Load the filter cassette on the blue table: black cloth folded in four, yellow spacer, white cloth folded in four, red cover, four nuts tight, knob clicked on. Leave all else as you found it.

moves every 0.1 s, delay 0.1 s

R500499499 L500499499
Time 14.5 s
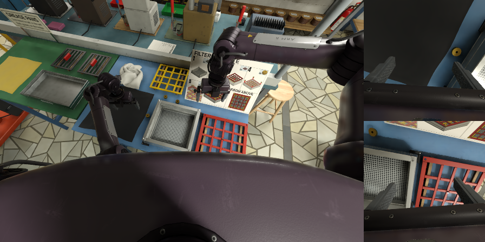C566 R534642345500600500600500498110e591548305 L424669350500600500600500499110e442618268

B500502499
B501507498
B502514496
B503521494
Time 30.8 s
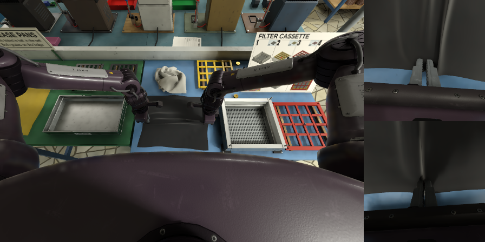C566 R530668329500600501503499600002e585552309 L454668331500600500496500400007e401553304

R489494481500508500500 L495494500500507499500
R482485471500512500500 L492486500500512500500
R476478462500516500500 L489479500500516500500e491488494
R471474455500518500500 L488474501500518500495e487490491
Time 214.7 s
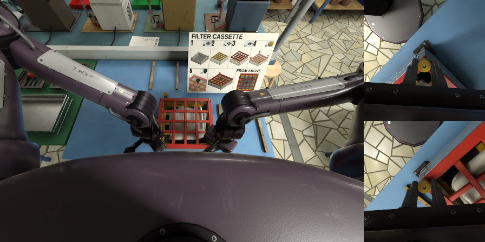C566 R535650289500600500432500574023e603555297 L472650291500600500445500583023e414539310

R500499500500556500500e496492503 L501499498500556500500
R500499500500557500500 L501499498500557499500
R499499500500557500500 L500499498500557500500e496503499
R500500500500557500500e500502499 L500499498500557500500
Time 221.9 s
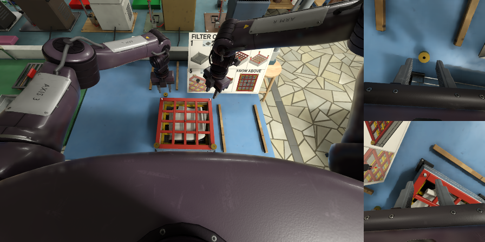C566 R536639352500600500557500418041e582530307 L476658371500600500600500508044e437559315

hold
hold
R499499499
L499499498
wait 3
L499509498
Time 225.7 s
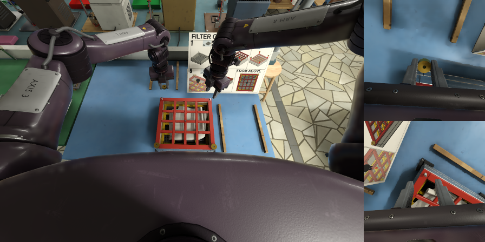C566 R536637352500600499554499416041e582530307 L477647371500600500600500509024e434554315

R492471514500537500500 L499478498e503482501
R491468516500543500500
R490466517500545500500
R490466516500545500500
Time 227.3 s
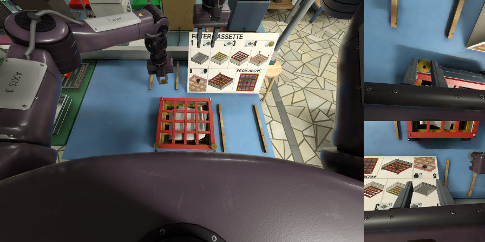C566 R523593376500600500400500494044e555515306 L476639370500600500600500509024e432547315

hold
hold
R502500496 L501499499
hold
hold
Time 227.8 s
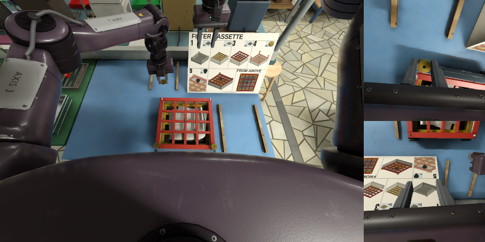C566 R524593376500600500400500493044e556515306 L477639371500600500600500509024e433547315

hold
hold
hold
B503501500
B509502500
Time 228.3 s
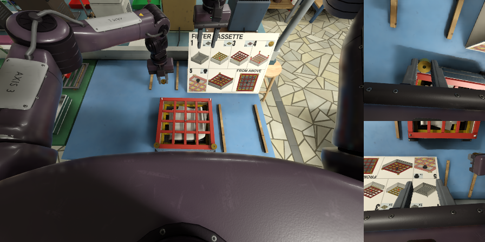C566 R524593376500600500400500493044e556515306 L477639371500600500600500509024e433547315

B517504500
B523505500
B528506500
B533507499
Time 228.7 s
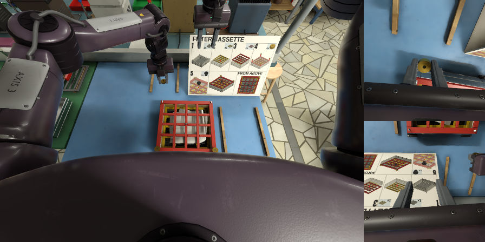C566 R524593377500600500400500493044e555515308 L477639372500600500600500509024e433547317

B537507499
B539508499
B540509500
B541509500
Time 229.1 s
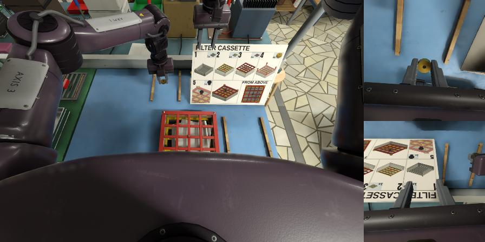C566 R524593376500600500400500493044e556515307 L477639371500600500600500509024e433547315

B541508500
B539508499
B536508499
B533507499
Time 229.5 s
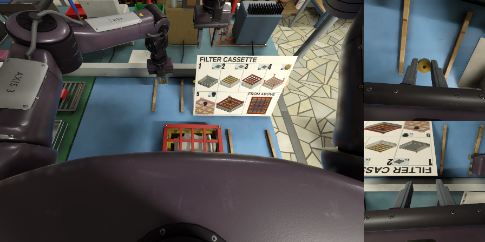C566 R524593376500600500400500493044e556515306 L477639371500600500600500509024e433547315

B528505500
B523504500
B517504500
B510502500
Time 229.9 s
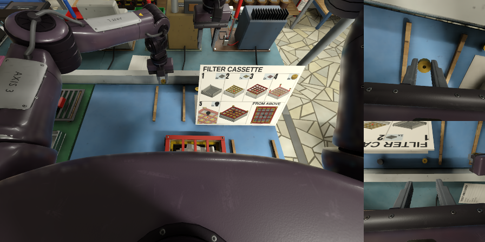C566 R524593375500600500400500493044e557515305 L477639370500600500600500509024e432547314

hold
hold
hold
hold
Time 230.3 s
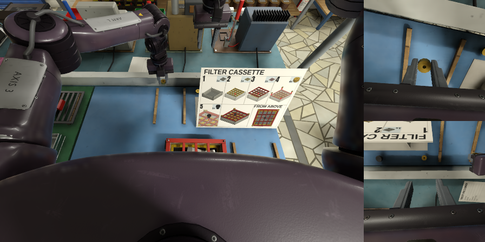C566 R524593375500600500400500493044e557514306 L477639370500600500600500509024e432547315

hold
hold
hold
hold
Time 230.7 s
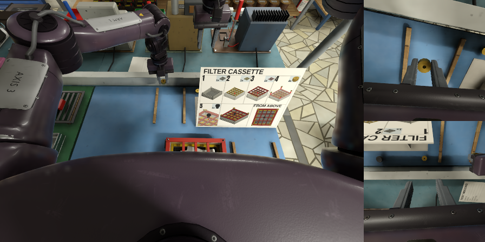C566 R524593376500600500400500493044e556515306 L477639371500600500600500509024e433547315

hold
hold
L499499484500503500500
L497499468500507500500
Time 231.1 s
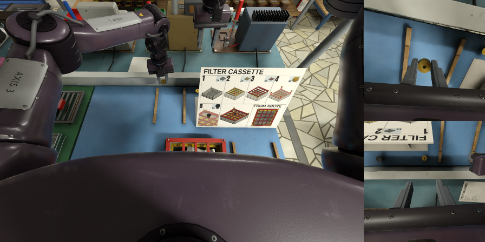C566 R524593376500600500400500493044e556515306 L477639371500600500600500509024e432547315

R500499498500501500500e493500500 L494498452500510500500e466493492
Re493499499 L493498440500513500500e465486489
R500499497501501500500 L493498433500514500500e466488487
L494498432499514500500e470494487
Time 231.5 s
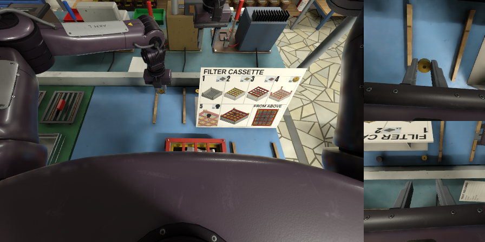C566 R524593376500600500400500494044e556514305 L475639352500600501600500494024e418543311

R502500499500502500500 L494498433499515500500e476498488
L494499434499515500500e480499489
R501500499500501500500 L494499434499514500500
R501503498 L494499436499514500500
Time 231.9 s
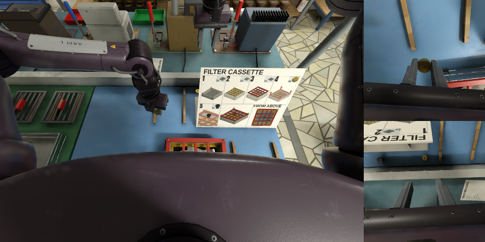C566 R524593376500600500400500496044e556514306 L471639323500600501596500472024e405542306

R501515498500501500500 L495499447500512500500
R502530498 L497499461500508500500
R502540499 L499499479499504501500
R502544500501500500500
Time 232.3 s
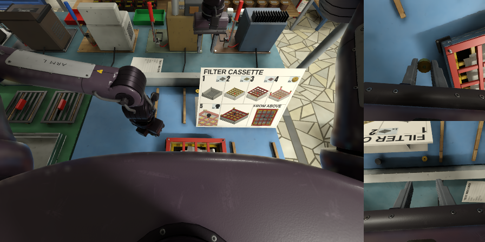C566 R524600377500600500400500498044e557518308 L469639301501600501590500456024e401543303

R501545499
R501544498
R500543497
R500543498e495533507
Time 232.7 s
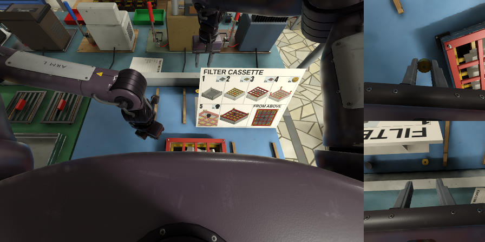C566 R524620376500600500400500498044e559528311 L468639299500600500589500455024e401543303

R501544498e494536506 Le500498500
R501545498e494538505
R501544499 L501499499
R501543498
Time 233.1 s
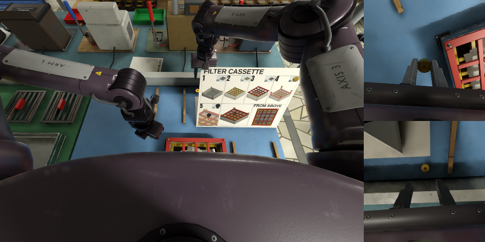C566 R524639376500600500400500498044e558541314 L469638299500600500589500455024e401542303

R500537498e487532499
R500529498e487530499
R501515498
R501504498
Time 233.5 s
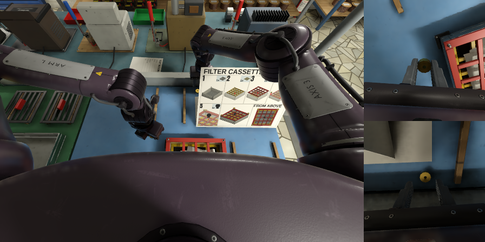C566 R524656376500600500400500498044e554554314 L469638299500600500589500455024e401542303

hold
hold
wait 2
R502498498
R502498499 L501499500
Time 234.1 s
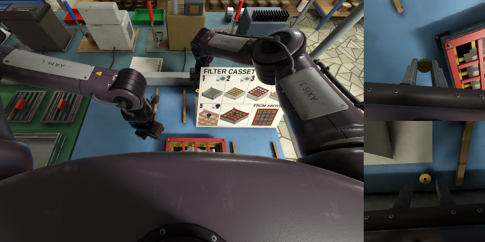C566 R524657376500600500400500497044e554555314 L469638299500600500589500455024e401542303

hold
hold
hold
R500509497
R500519497
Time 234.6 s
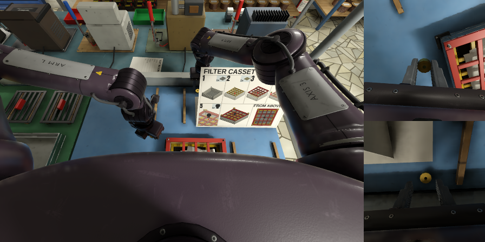C566 R524657377500600501400500498044e553555314 L469638299500600500589500455024e401542303

R499522497 L501500499
R499519498
R500511498
R501503497
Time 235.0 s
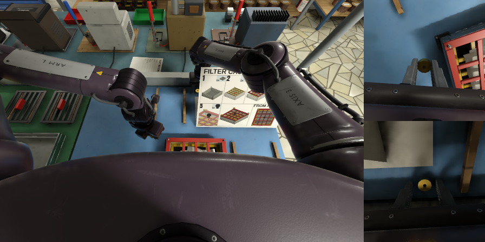C566 R524666377500600500400500497044e548562313 L469638299500600500589500455024e401542303

R501499497 L501499498
R501499497500500500460
R501498497500500500460
R501499497500500500460
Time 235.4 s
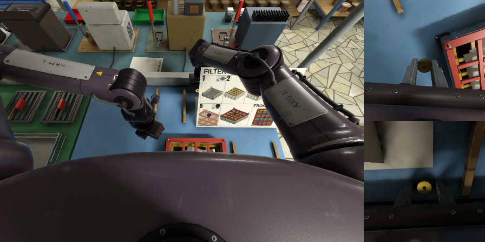C566 R524667377500600500400500498044e548563312 L469638299500600500589500455024e401542303

hold
R501499497
R501498497500500500469
hold
